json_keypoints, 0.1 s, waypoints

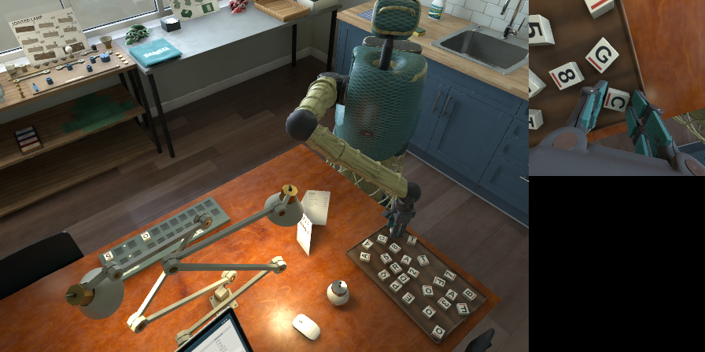R 521 227 34, -1 -1 -100, -92 -38 1, 43. Base. Camera 1584 134 1301, -64 -30 -71, -40 92 -3
{"arm": {"points": [521.8, 227.6, 153.6, 550.5, 239.1, 33.4, 491.9, 214.8, 33.8]}, "base": [0.0, 0.0, 0.000]}

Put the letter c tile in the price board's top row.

{"arm": {"points": [521.8, 227.6, 153.8, 540.3, 234.9, 33.6, 502.0, 219.1, 33.9]}}
